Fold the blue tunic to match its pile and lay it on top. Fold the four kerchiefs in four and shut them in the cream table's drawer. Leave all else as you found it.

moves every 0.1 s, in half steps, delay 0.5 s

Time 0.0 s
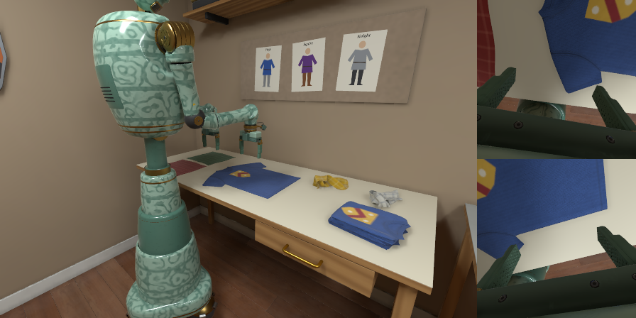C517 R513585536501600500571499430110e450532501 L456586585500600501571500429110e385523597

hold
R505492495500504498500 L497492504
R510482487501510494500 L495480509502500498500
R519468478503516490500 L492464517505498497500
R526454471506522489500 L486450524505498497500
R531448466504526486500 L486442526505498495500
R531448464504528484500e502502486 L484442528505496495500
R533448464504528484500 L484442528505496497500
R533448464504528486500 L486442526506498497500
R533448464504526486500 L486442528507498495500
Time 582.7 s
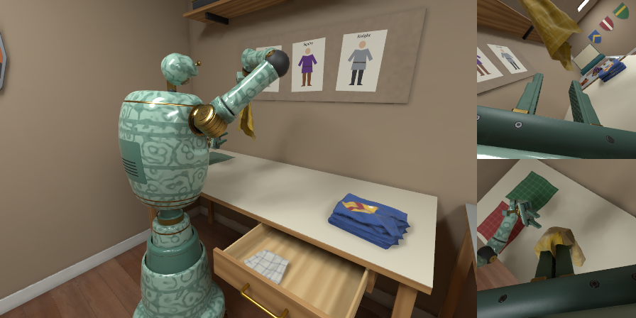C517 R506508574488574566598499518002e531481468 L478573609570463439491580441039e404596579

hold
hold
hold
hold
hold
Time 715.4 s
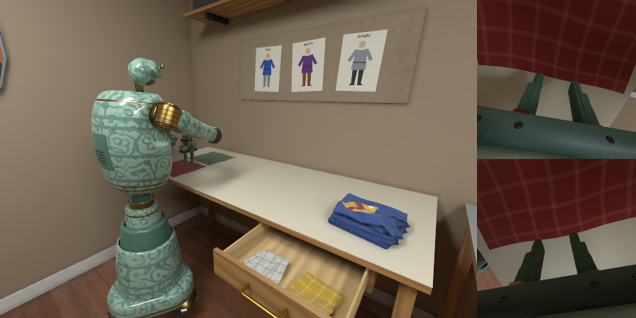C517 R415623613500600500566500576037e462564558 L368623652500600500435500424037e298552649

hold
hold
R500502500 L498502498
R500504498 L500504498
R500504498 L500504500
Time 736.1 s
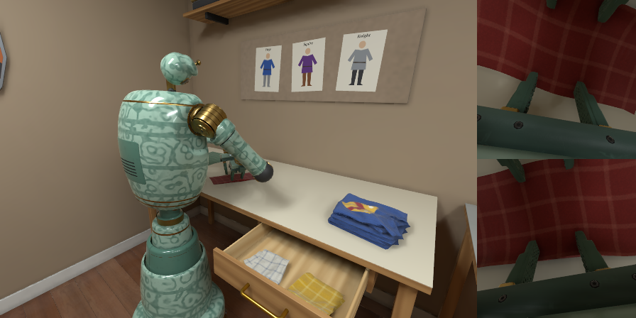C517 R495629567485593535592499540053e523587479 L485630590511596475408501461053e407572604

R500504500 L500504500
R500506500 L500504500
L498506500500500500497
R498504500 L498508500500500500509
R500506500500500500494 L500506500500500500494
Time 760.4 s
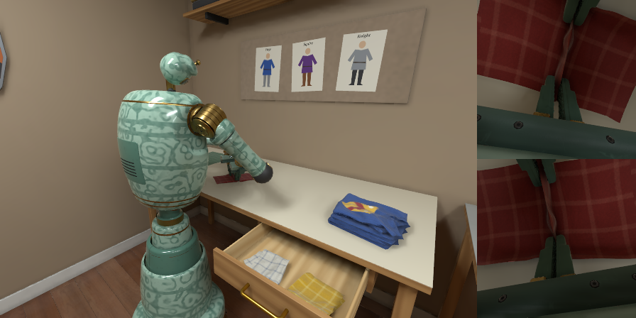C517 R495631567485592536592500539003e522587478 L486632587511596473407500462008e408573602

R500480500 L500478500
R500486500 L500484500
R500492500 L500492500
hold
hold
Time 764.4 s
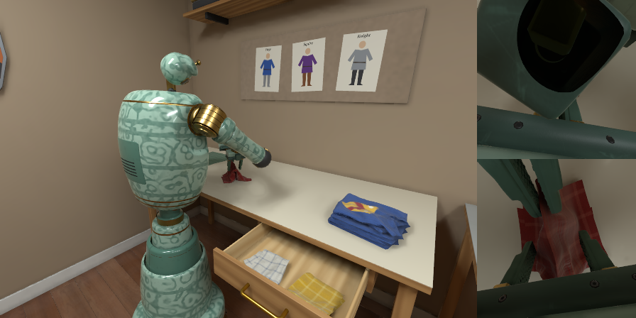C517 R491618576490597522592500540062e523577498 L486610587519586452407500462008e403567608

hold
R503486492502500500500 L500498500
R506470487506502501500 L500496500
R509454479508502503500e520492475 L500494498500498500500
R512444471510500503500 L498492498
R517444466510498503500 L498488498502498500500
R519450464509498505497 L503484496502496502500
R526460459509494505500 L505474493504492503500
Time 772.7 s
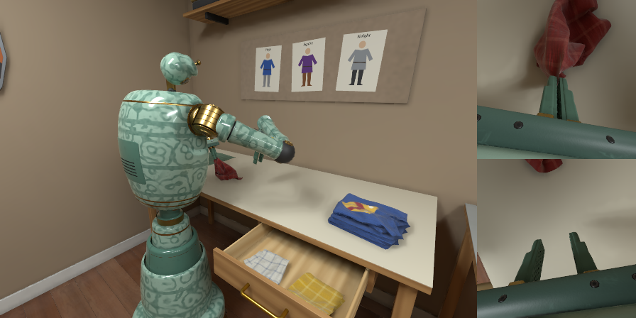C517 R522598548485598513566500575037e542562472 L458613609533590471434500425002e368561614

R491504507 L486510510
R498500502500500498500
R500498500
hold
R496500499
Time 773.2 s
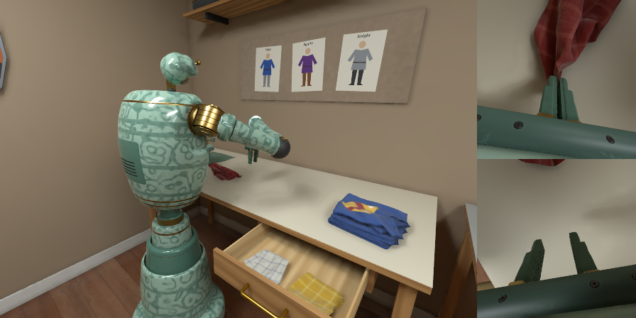C517 R516601555493600506566500575037e540561484 L449623616533590471434500425002e362563612

R487506504498504502500
R474514511498508502500
R459524518500512500500
R446532523500516500500
R442532524498516500500e471526536
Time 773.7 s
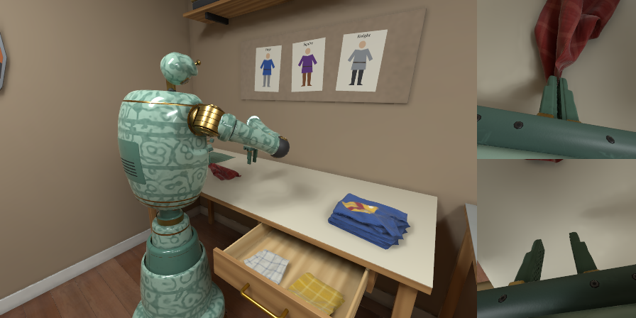C517 R516601555494600506566499575037e539561484 L448623617533590471434500425002e362563612

R442532524498516500500
R442534524498518502500
R444534522498516502500
R455526518500514500500
R468518514500510500500
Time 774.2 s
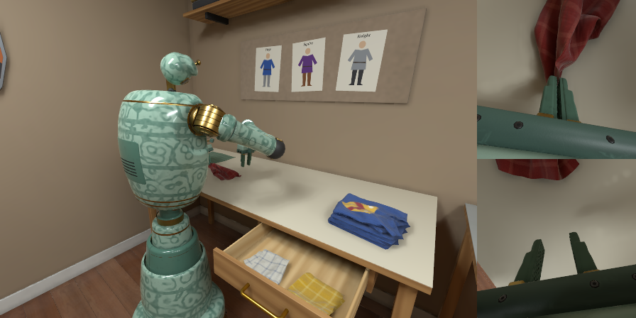C517 R505608560494600505575501567037e534565492 L449623617533590471434500425002e362563612

R483508506
hold
hold
hold
hold
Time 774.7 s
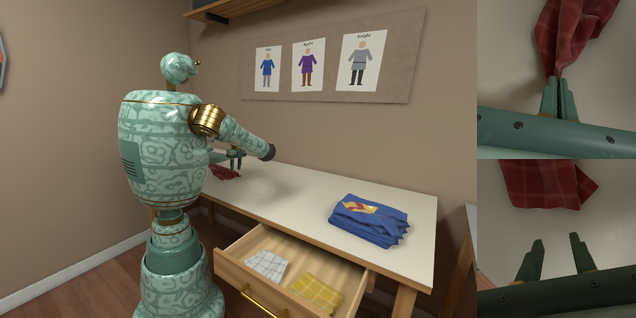C517 R492615566494600504583502556037e528570499 L449623617533590471434500425002e362563611

hold
R500500500
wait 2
R493506505500502498497
R486516512500506498496
R479526521501508496500
R472534528501510496500
R474540527501510496500
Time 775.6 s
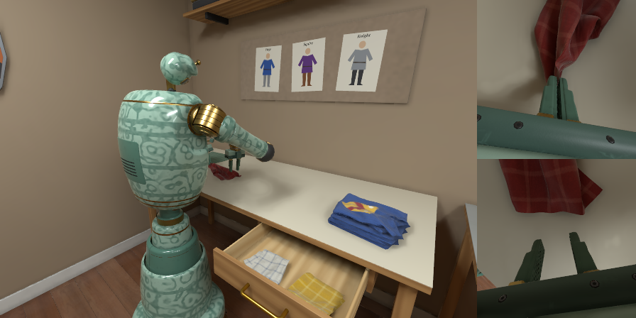C517 R491616566494600504583503555037e527570500 L449623617533590471434500425002e362563611

R481544520
R488538510502502500500
R495528505502502500500
R498516502
hold
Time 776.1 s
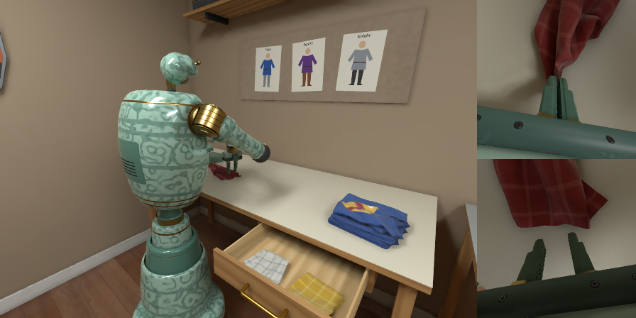C517 R487622571496600504586501551033e521573505 L449623617533590471434500425002e362563611

hold
R500498500500500500497
R500498500500500500496
hold
R500500498500500500503
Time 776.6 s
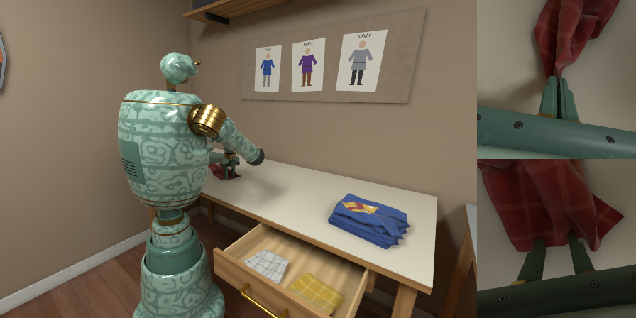C517 R484631574497600505588500548033e516577506 L449623617533590471434500425002e362563612

hold
R498502500
R498502500
R500502500
R500502500
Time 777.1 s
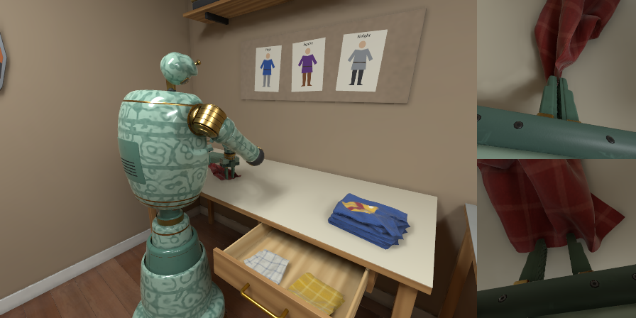C517 R484631574497600505588500548029e516577506 L449623617533590471434500425002e362563611

R500502500
hold
hold
R500500498
hold
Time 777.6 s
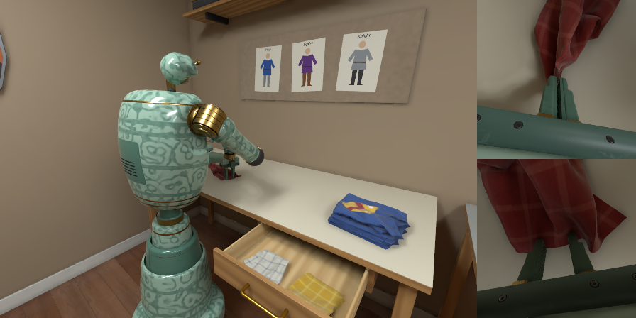C517 R484632574497600505588500548032e516577506 L449623617533590471434500425002e362563611

hold
hold
R498500500
R498502500
R500504500
R500504500500500500493
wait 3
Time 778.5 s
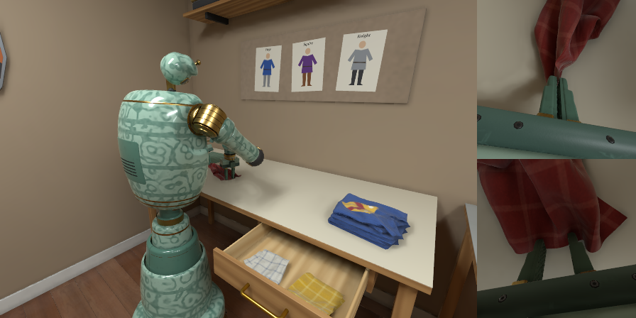C517 R484632574497600505588500548032e515578506 L449623617533590471434500425002e362563611

R500502498500500500494
hold
R500504498500500500492
hold
R500502498500500500496
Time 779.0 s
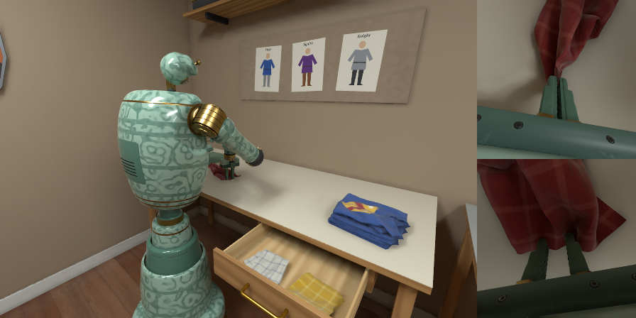C517 R484632574498600505588500548025e515578506 L448623617533590471434500425002e362563611

hold
R500504498500500500495
hold
R500502498
hold
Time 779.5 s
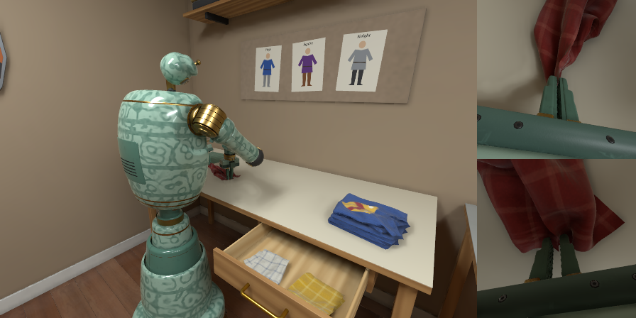C517 R484632574498600505588500548006e515578506 L448623617533590471434500425002e362563611

hold
R500504498
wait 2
R500492500498496500500 L500492500502500500500
R502480500498494498500 L500484498504502503500
R504462501498490498500 L500476498507504507500
R506452499498486500500 L498470498509504509500
R506448499496484499500 L498468498509504509500
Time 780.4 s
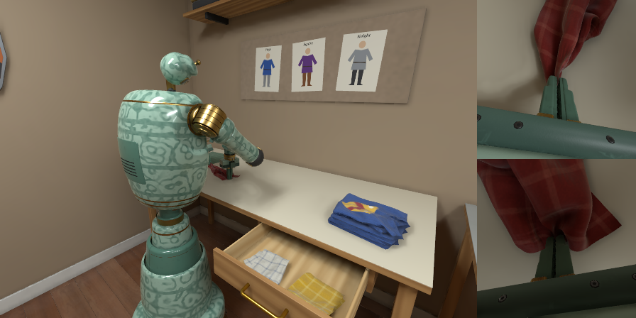C517 R484632574498600505588500548002e515578506 L448623617533590471434500425002e362563611

R506448501496484497500 L498468500509504509500
R504448503496486497500 L498468500507506509500
R506448501496486497500 L498466500507506509500
R508450499498484498500 L501466496509504509500
R512452500498484500500 L499466492509500511500
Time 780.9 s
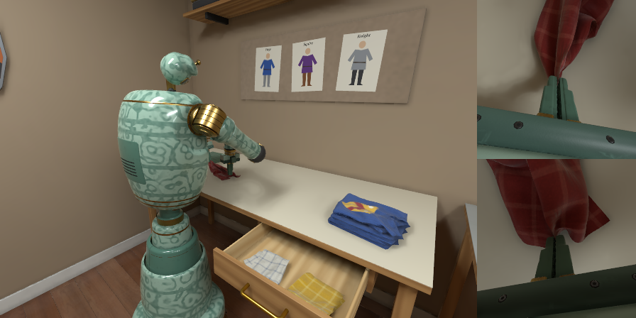C517 R485622574498600503582500557002e518572509 L448617616526594477432501427002e363559613

R516454500498486500500 L500464488510496512500
R520458501498488500500 L502462488510490512500
R522460501500488500500 L502460484510488514500
R526460500500486500500e512482498 L503460482510488514500
R524460499500486500500 L503460482510488514500
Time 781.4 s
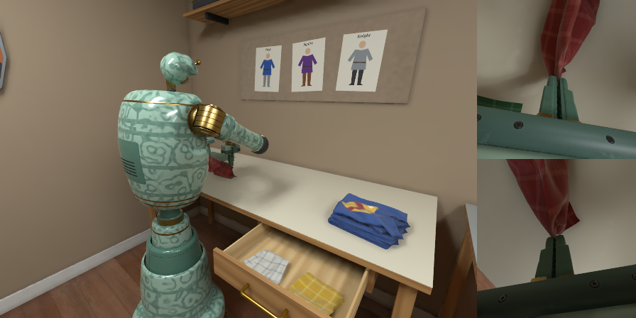C517 R487608575500600500573500568002e522563512 L448608616517597483429500429002e367554616

R522462499500488500500 L502462484510488514500
R518470501500490500500 L500468486509492511500
R514478500500492500500 L499476490507494507500
R506488499 L501488496503496505500
L500496498
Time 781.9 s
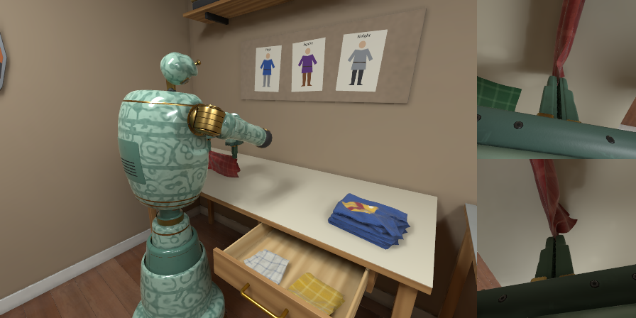C517 R493597575500600500564500577002e526556512 L449597612506600495437500422002e373547619

R500500500
hold
hold
hold
hold
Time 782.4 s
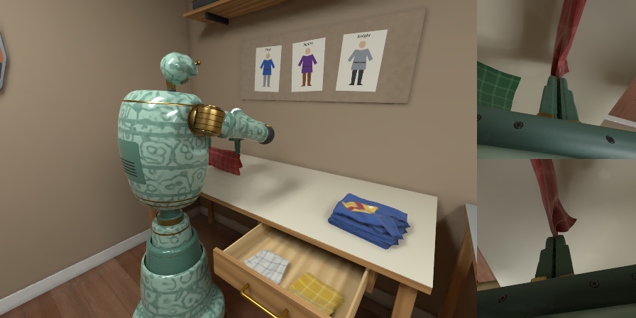C517 R496592575500600500559500580002e528552512 L449592610500600501441501419002e377542620

hold
hold
hold
hold
hold
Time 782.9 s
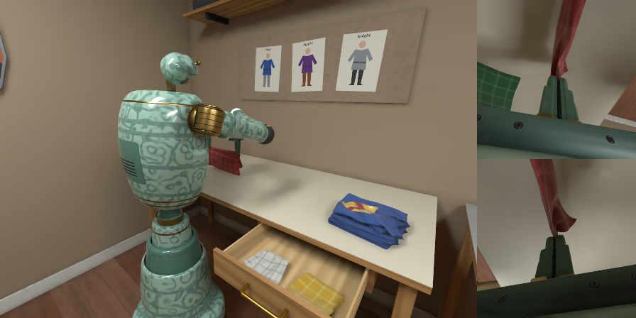C517 R496592575500600500559500580002e528552512 L449592610500600500441501419002e377542620

hold
hold
hold
hold
hold
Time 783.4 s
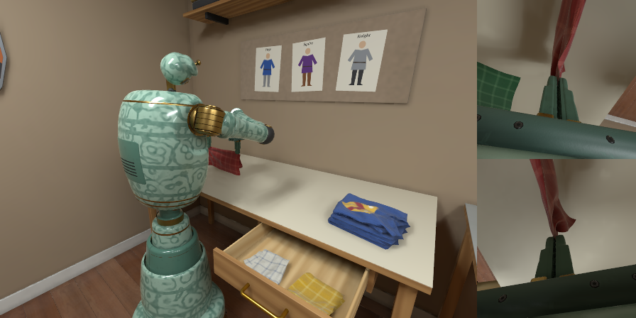C517 R496592575500600500559500580002e528552512 L449592610500600500441501419002e377542620

hold
hold
hold
hold
hold
